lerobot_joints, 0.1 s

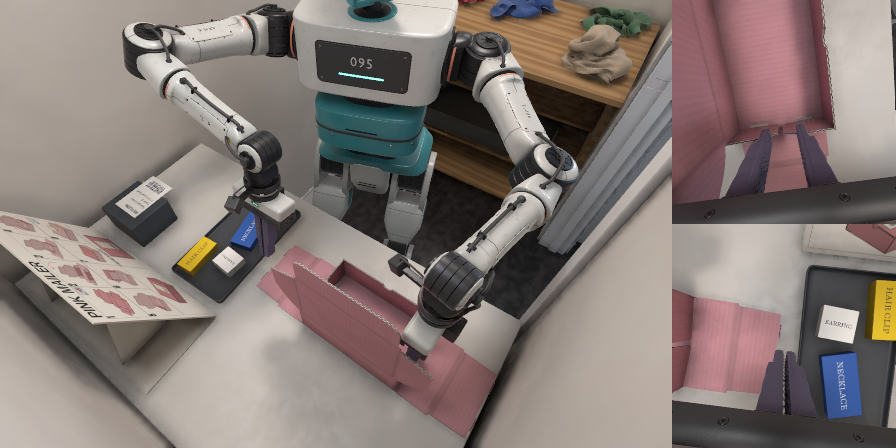R joints 108 28 -114 105 92 -72 93, 473 -121 62, 17 -5 -98, -33 -95 -1, 4. L joints 82 29 -73 59 80 -98 -82, 592 242 73, -2 -4 -100, -94 34 1, 34. Torso joints 358. Base. Camera 881 198 800, -56 -21 -80, -31 95 -3
{"right_j1.pos": 108.1, "right_j2.pos": 28.2, "right_j3.pos": -113.6, "right_j4.pos": 104.6, "right_j5.pos": 91.6, "right_j6.pos": -72.2, "right_j7.pos": 93.4, "right_grip.pos": 3, "left_j1.pos": 82.4, "left_j2.pos": 28.9, "left_j3.pos": -72.6, "left_j4.pos": 58.6, "left_j5.pos": 79.7, "left_j6.pos": -98.3, "left_j7.pos": -81.8, "left_grip.pos": 27, "t1.pos": 357.9, "forward.pos": 0.0, "left.pos": 0.0, "turn_left.pos": 0.0}

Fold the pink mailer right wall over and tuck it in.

{"right_j1.pos": 107.9, "right_j2.pos": 29.0, "right_j3.pos": -114.3, "right_j4.pos": 104.6, "right_j5.pos": 91.5, "right_j6.pos": -72.1, "right_j7.pos": 92.6, "right_grip.pos": 0, "left_j1.pos": 80.6, "left_j2.pos": 29.1, "left_j3.pos": -73.1, "left_j4.pos": 58.4, "left_j5.pos": 78.9, "left_j6.pos": -95.5, "left_j7.pos": -82.2, "left_grip.pos": 26, "t1.pos": 356.7, "forward.pos": 0.0, "left.pos": 0.0, "turn_left.pos": 0.0}
